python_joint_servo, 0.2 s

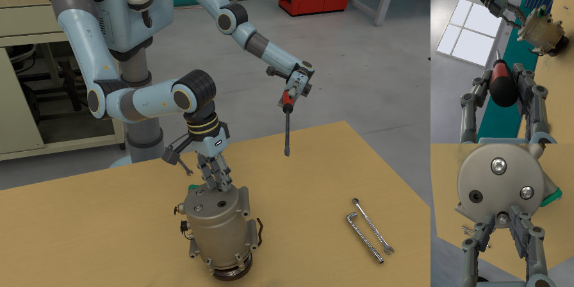R joints 46 27 76 23 -104 -78, 613 -454 237, 29 -3 -96, -90 33 -28, 23. L joints 55 -9 21 97 -78 -4, 639 -83 253, 11 -98 14, -22 -17 -96, 30. Torso joints 461. Camera 851 -938 824, -35 67 -65, 88 47 1
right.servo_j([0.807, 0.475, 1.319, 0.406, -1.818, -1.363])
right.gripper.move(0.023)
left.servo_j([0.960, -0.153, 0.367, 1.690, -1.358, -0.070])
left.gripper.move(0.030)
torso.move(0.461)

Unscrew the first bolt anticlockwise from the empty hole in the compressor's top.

right.servo_j([0.808, 0.477, 1.313, 0.411, -1.818, -0.816])
left.servo_j([0.960, -0.153, 0.366, 1.694, -1.359, -0.072])
left.gripper.move(0.001)
